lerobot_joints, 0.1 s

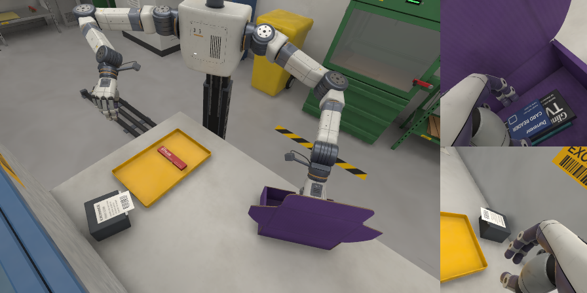R joints 79 77 -89 128 40 -40 54, 527 -242 1085, 32 12 -94, 88 33 34, 19, tips 15 30 124, 23 63 126, 6 63 125, -10 40 66, -22 39 60. L joints 58 66 -66 74 71 -45 14, 626 510 962, 0 0 -100, -100 -7 0, 56, tips 15 -13 124, 24 -84 125, 6 -84 125, -10 -40 66, -21 -39 59. Torso joints 784. Base. Camera 1050 286 1663, -66 -13 -74, -27 96 8
{"right_j1.pos": 79.2, "right_j2.pos": 76.9, "right_j3.pos": -88.6, "right_j4.pos": 128.3, "right_j5.pos": 39.6, "right_j6.pos": -40.1, "right_j7.pos": 53.8, "right_grip.pos": 19, "right_thumb_x.pos": 15.1, "right_thumb_y.pos": 29.8, "right_thumb_z.pos": 124.4, "right_index_x.pos": 23.4, "right_index_y.pos": 63.5, "right_index_z.pos": 125.7, "right_middle_x.pos": 6.4, "right_middle_y.pos": 63.3, "right_middle_z.pos": 124.9, "right_ring_x.pos": -10.3, "right_ring_y.pos": 39.9, "right_ring_z.pos": 66.3, "right_little_x.pos": -21.7, "right_little_y.pos": 39.5, "right_little_z.pos": 59.6, "left_j1.pos": 57.6, "left_j2.pos": 66.4, "left_j3.pos": -65.7, "left_j4.pos": 74.2, "left_j5.pos": 70.6, "left_j6.pos": -44.7, "left_j7.pos": 14.4, "left_grip.pos": 59, "left_thumb_x.pos": 15.1, "left_thumb_y.pos": -12.9, "left_thumb_z.pos": 124.1, "left_index_x.pos": 23.9, "left_index_y.pos": -83.9, "left_index_z.pos": 125.4, "left_middle_x.pos": 6.4, "left_middle_y.pos": -84.5, "left_middle_z.pos": 125.1, "left_ring_x.pos": -9.7, "left_ring_y.pos": -40.1, "left_ring_z.pos": 65.8, "left_little_x.pos": -21.0, "left_little_y.pos": -39.3, "left_little_z.pos": 59.1, "t1.pos": 784.1, "forward.pos": 0.0, "left.pos": 0.0, "turn_left.pos": 0.0}

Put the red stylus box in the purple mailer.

{"right_j1.pos": 79.2, "right_j2.pos": 76.8, "right_j3.pos": -88.6, "right_j4.pos": 128.2, "right_j5.pos": 39.7, "right_j6.pos": -40.1, "right_j7.pos": 53.8, "right_grip.pos": 19, "right_thumb_x.pos": 15.0, "right_thumb_y.pos": 30.3, "right_thumb_z.pos": 124.3, "right_index_x.pos": 23.4, "right_index_y.pos": 62.9, "right_index_z.pos": 125.7, "right_middle_x.pos": 6.4, "right_middle_y.pos": 62.7, "right_middle_z.pos": 124.8, "right_ring_x.pos": -10.3, "right_ring_y.pos": 39.9, "right_ring_z.pos": 66.2, "right_little_x.pos": -21.1, "right_little_y.pos": 39.5, "right_little_z.pos": 58.9, "left_j1.pos": 59.7, "left_j2.pos": 68.9, "left_j3.pos": -64.3, "left_j4.pos": 80.9, "left_j5.pos": 69.9, "left_j6.pos": -49.6, "left_j7.pos": 17.5, "left_grip.pos": 55, "left_thumb_x.pos": 15.1, "left_thumb_y.pos": -14.5, "left_thumb_z.pos": 124.1, "left_index_x.pos": 23.9, "left_index_y.pos": -80.7, "left_index_z.pos": 125.4, "left_middle_x.pos": 6.6, "left_middle_y.pos": -81.6, "left_middle_z.pos": 125.1, "left_ring_x.pos": -9.8, "left_ring_y.pos": -40.1, "left_ring_z.pos": 65.8, "left_little_x.pos": -21.5, "left_little_y.pos": -39.2, "left_little_z.pos": 59.3, "t1.pos": 784.0, "forward.pos": 0.0, "left.pos": 0.1, "turn_left.pos": 0.0}
